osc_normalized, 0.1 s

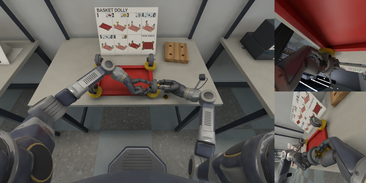R 470 -122 86, -3 100 1, 90 4 -44, 20, tips 13 30 124, 24 65 125, 7 65 125, -10 40 62, -21 40 56. L 468 -60 85, 4 -100 0, 55 2 83, 19, tips 16 -29 125, 23 -63 125, 6 -62 125, -10 -43 56, -22 -42 51. Base. Head 0 57. Camera 103 0 599, 54 0 -84, 0 -100 0

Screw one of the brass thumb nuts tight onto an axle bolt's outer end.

[0.003, -0.001, -0.004, -0.008, 0.311, -0.001, 0.89, 0.007, 0.010, 0.000, 0.000, 0.000, 0.000, -0.005, -0.007, 0.001, 0.000, 0.000, 0.000, 0.000, 0.000, 0.000, 0.001, 0.000, -0.006, 0.007, -0.315, -0.006, 0.92, -0.007, 0.007, 0.003, 0.000, 0.000, 0.000, 0.000, 0.000, 0.000, 0.000, 0.000, 0.000, 0.000, 0.000, 0.000, 0.000, 0.000, 0.000, 0.000, 0.000]
